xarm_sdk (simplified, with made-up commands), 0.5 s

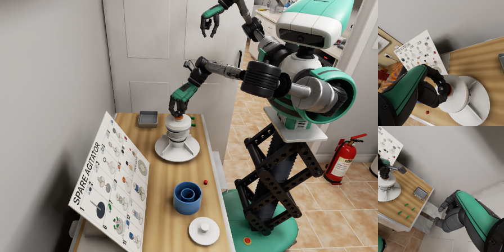R 363 -291 465, 0 0 -100, 100 0 0, 7, tips 15 31 124, 15 62 125, 6 44 75, -10 40 66, -21 39 59. L 510 21 215, 1 -1 -100, -86 -51 0, 22, tips 12 -27 124, 24 -64 125, 6 -64 125, -10 -42 56, -22 -42 51. Base. Camera 571 922 751, -10 -83 -56, -99 8 6
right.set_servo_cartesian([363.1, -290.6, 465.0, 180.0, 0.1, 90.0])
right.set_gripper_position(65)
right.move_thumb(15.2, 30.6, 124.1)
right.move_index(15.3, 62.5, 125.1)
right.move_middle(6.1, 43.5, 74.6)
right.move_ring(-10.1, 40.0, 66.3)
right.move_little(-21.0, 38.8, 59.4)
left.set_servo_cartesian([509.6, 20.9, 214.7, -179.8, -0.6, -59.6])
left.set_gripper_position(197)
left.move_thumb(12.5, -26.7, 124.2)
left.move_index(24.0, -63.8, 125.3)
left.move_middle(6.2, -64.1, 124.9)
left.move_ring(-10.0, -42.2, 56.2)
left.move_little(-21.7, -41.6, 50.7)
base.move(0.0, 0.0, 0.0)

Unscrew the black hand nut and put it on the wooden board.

right.set_servo_cartesian([363.9, -290.8, 464.5, 180.0, 0.0, 90.0])
right.set_gripper_position(67)
right.move_thumb(15.2, 30.5, 124.1)
right.move_index(15.3, 63.1, 125.2)
right.move_middle(6.0, 43.3, 74.7)
right.move_ring(-10.2, 40.5, 66.2)
right.move_little(-21.1, 39.3, 58.8)
left.set_servo_cartesian([508.7, 20.4, 215.6, -180.2, -0.3, 6.2])
left.set_gripper_position(68)
left.move_thumb(19.3, -52.8, 115.2)
left.move_index(22.0, -52.0, 121.6)
left.move_middle(5.8, -52.7, 120.0)
left.move_ring(-10.0, -43.2, 55.2)
left.move_little(-21.4, -41.6, 50.6)
